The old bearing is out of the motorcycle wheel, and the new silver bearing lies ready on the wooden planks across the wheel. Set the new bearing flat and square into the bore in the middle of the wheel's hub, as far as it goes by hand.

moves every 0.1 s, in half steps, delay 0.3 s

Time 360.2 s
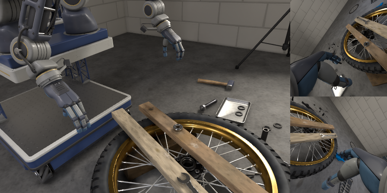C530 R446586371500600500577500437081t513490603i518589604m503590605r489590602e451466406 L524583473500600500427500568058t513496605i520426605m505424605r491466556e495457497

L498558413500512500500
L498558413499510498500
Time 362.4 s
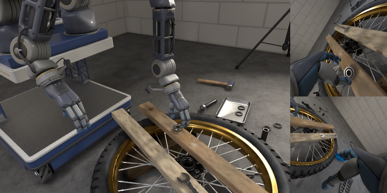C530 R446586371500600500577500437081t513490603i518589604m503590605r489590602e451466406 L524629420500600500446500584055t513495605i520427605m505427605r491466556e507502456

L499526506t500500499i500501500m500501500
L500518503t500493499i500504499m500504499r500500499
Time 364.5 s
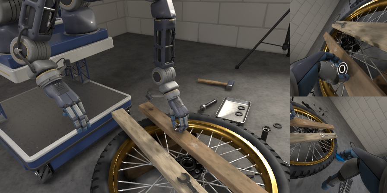C530 R446586371500600500577500437081t513490603i518589604m503590605r489590602e451466406 L524637421500600500446500584032t513484604i520438605m505440605r492466552e508511457

Lr500499498
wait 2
L500486497r500499498
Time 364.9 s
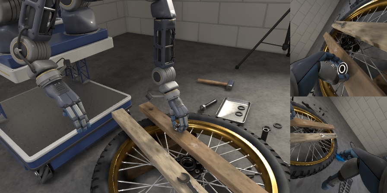C530 R446586371500600500577500437081t513490603i518589604m503590605r489590602e451466406 L524637421500600500446500584032t513484604i520438605m505439605r492466549e508511457

L500474490
L501464472
L502462450
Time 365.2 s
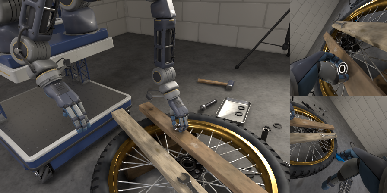C530 R446586371500600500577500437081t513490603i518589604m503590605r489590602e451466406 L524637421500600500446500584032t513484604i520438605m505439605r492465548e508511457

L507466424
L508476405t501482496i499508498m500510497
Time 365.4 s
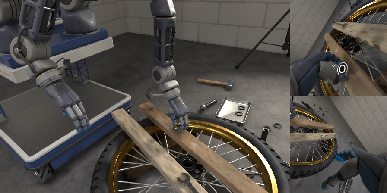C530 R445586371500600500577500437081t513490603i518589604m503590605r489590602e451466406 L525635420500600500446500584032t513484604i520438605m505439605r492464547e508508456

L508488395t501480495i499509498m500511496
L508498395t502477494i499510498m499512496
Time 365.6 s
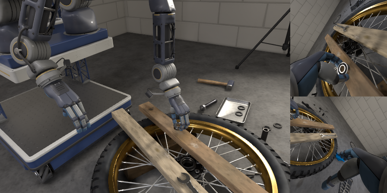C530 R445586371500600500577500437081t513490603i518589604m503590605r489590602e451466406 L525631415500600500446500584032t513484604i520438605m505439605r492464547e506505454

L506508410t502476494i499511498
L505516428
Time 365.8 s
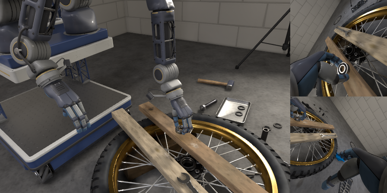C530 R445586371500600500577500437081t513490603i518589604m503590605r489590602e451466406 L526629408500600500446500584032t513484604i520438605m505439605r492464547e503504448

L505522451m500512496
L502522470
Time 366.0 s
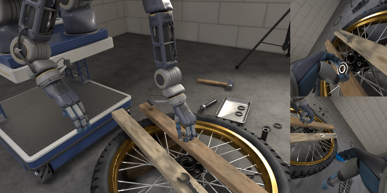C530 R446586371500600500577500437081t513490603i518589604m503590605r489590602e451466406 L527628394500600500446500584032t513484604i520438605m505440605r492464547e500506443

L500516487
hold
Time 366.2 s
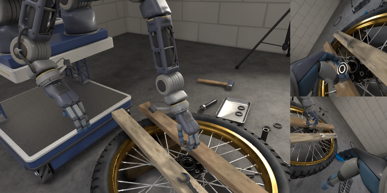C530 R446586371500600500577500437081t513490603i518589604m503590605r489590602e451466406 L527630386500600500446500584032t513483605i520438605m505440605r492464547e497510438

L500500500
hold
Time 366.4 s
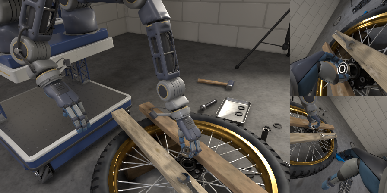C530 R445586371500600500577500437081t513490603i518589604m503590605r489590602e451466406 L528633383500600500446500584032t513483605i520438605m505440605r492464547e496514437

hold
hold
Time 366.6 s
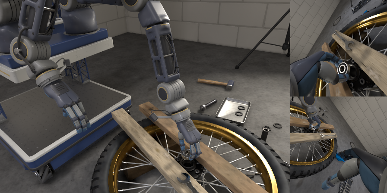C530 R445586371500600500577500437081t513490603i518589604m503590605r489590602e451466406 L528634382500600500446500584032t513483605i520438605m505440605r492464547e496515436

L501510502497500502500
L504522502495500504500
L504528502495500504500
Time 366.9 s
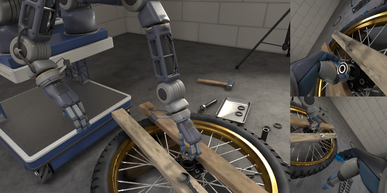C530 R445586371500600500577500437081t513490603i518589604m503590605r489590602e451466406 L528634382500600500446500584032t513483605i520438605m505440605r492464547e496515436

L502526499
L500522500
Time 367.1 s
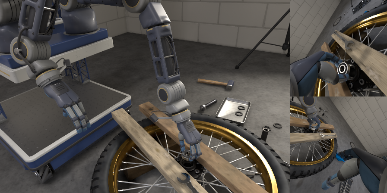C530 R446586371500600500577500437081t513490603i518589604m503590605r489590602e451466406 L528636382499600499446500584032t513483605i520438605m505440605r492464547e496516437

L498516501
L498510501
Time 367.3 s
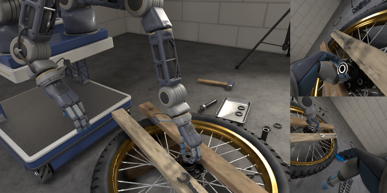C530 R445586371500600500577500437081t513490603i518589604m503590605r489590602e451466406 L528639382498600497446501584032t513483605i520438605m505440605r492464547e498520440

L498508501
L498506501
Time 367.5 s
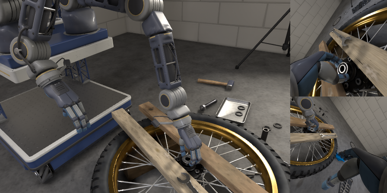C530 R445586371500600500577500437081t513490603i518589604m503590605r489590602e451466406 L528642382498600497446501584032t513483605i520438605m505440605r492464547e498524440

L498508501
hold
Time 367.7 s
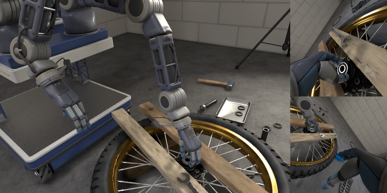C530 R446586371500600500577500437081t513490603i518589604m503590605r489590602e451466406 L528643382498600497446501584032t513483605i520438605m505440605r492464547e498525440

hold
L498502501t501482495i499508498m500509497
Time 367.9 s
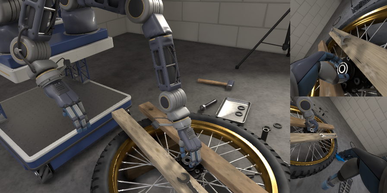C530 R445586371500600500577500437081t513490603i518589604m503590605r489590602e451466406 L528643382498600497446501584032t513484605i520438605m505440605r492464547e498526440

L498498501t500494499i500503499m500503499
R498498501 L500498500t500501500i500499500m500499500
L500496500502500499500t500503500i500497500m500497500
L497490500503500498500t500503500i500496500m500496500
L496486501505500496500t500499500i499500500m500501500
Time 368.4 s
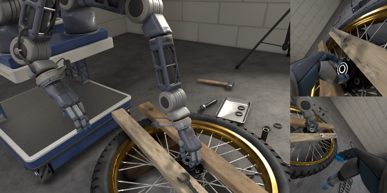C530 R446586371500600500577500437081t513490603i518589604m503590605r489590602e451466406 L528643382498600497446501584033t513485604i520438605m505439605r492464547e498525440

L497484500t500499500i500502500m500501500r500500501
L498486501t500498500r500501504
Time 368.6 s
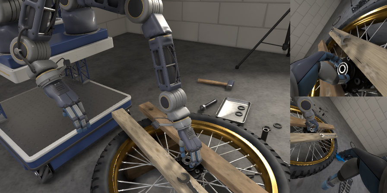C530 R445586371500600500577500437081t513490603i518589604m503590605r489590602e451466406 L528643382498600498446501584037t513486605i520436605m505438605r492464547e498525440

hold
Lt500499500r500501505
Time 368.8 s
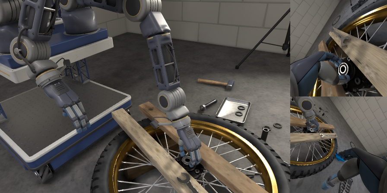C530 R445586371500600500577500437081t513490603i518589604m503590605r489590602e451466406 L528641382500600500446500584037t513487605i520436605m505437605r492464547e496523438

Lt500495500i500504500m500505500r500501506
hold
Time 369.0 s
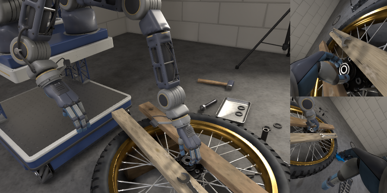C530 R445586371500600500577500437081t513490603i518589604m503590605r489590602e451466406 L528640382500600500446500584035t513486605i520437605m505438605r492465549e496522437

Lt500495500i500504500m500505500
Lt500495500i500504500m500504500
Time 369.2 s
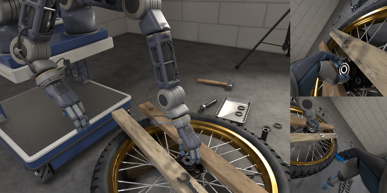C530 R445586371500600500577500437081t513490603i518589604m503590605r489590602e451466406 L528640382500600500446500584034t513485605i520437605m505438605r492465552e496521437

Lt500496500i500504500
Lt500497499i499501500m500501500
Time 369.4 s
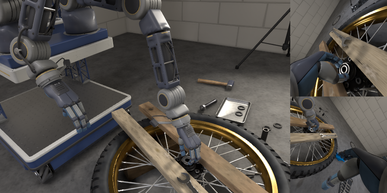C530 R445586371500600500577500437081t513490603i518589604m503590605r489590602e451466406 L528640382500600500446500584027t513482605i520441605m505442605r492466555e496521437

Lt500490497i499504499m500505498r500500498
Lt500495499i499502500m500502499r500500499
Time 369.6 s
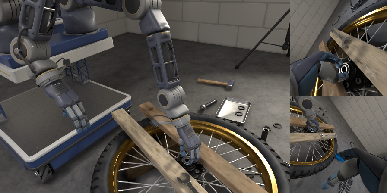C530 R445586371500600500577500437081t513490603i518589604m503590605r489590602e451466406 L528640382500600500446500584023t513479605i520443605m505444605r492466556e496522437

Lt501489497i499506499m500505498r500500498
Lt502484494i499509497m500508497r500500498
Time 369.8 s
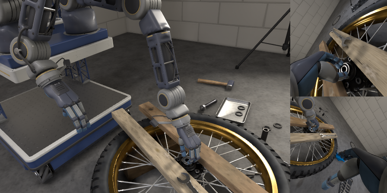C530 R445586371500600500577500437081t513490603i518589604m503590605r489590602e451466406 L528640382500600500446500584019t513477604i520444605m505445605r492466556e496522437

Lt499506502i501498501m500497502r500500501
L500500500m500494502
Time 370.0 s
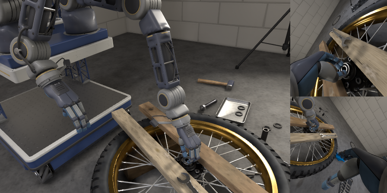C530 R445586371500600500577500437081t513490603i518589604m503590605r489590602e451466406 L528640382500600500446500584012t513472603i519446605m505448604r492466554e496522437

L500502500t498514504i501493502
L498506501m500496501
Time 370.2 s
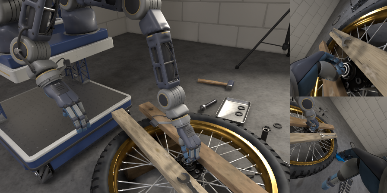C530 R445586371500600500577500437081t513490603i518589604m503590605r489590602e451466406 L528640382500600500446500584000t514463600i519452603m505452602r492466553e496522437

L497510502t500504500i500497500
L495514504t500505501
